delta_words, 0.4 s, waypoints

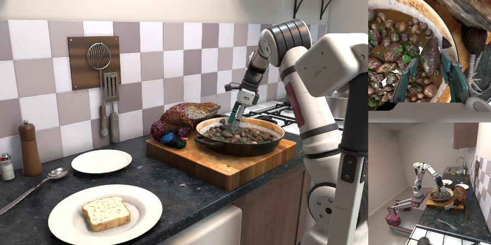R 196 357 1178, -28 95 11, 13 -8 99, 54. Camera 1370, 0 29 96, 100 0 0

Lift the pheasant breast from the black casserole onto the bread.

R left 4 down 13 near 1 tipaway 0 close 1
